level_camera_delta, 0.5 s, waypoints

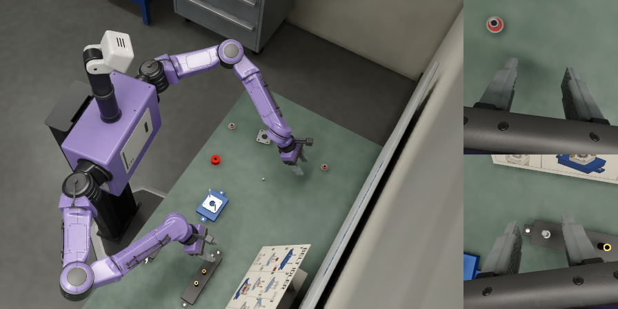R -8 1639 541, 57 82 -10, -18 0 -98, 49. L 336 1671 897, 52 82 -22, -39 0 -92, 54. Base. Camera 1775, 3 87 49, 100 -4 0

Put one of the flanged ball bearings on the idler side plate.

R500500500500500500500 L607518541500495500497 B500500500
